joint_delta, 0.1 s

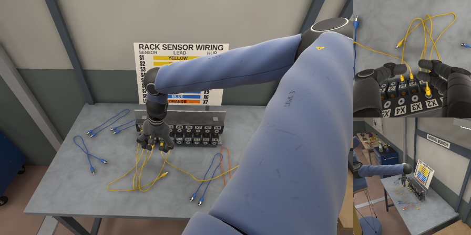R joints 102 40 -120 115 -61 0 89, 684 -179 150, 2 9 -100, 28 95 10, 23, tips 0 -23 159, 15 23 160, -15 23 160. Torso joints 844. Base. Camera 157 -264 853, 72 -1 -70, -2 -100 0

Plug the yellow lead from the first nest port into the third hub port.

R470504487506487455681499i500500499 B500500500
